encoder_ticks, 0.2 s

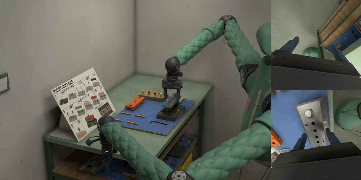R joints -1 109 -9 137 96 -70 -21, 480 -456 106, 0 0 -100, -91 42 0, 66. L joints 71 33 -75 95 74 -96 59, 814 91 -3, 0 0 -100, 0 -100 0, 110. Torso joints 585. Base. Camera 681 1643 960, 0 -94 -35, -100 0 0
2040,3289,1951,3605,3146,1256,1814,66,2855,2418,1199,3128,2891,958,2723,110,585,0,0,2048

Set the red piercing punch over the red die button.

2078,3304,1955,3603,3188,1234,1798,66,2855,2419,1199,3128,2891,958,2723,110,586,0,0,2048
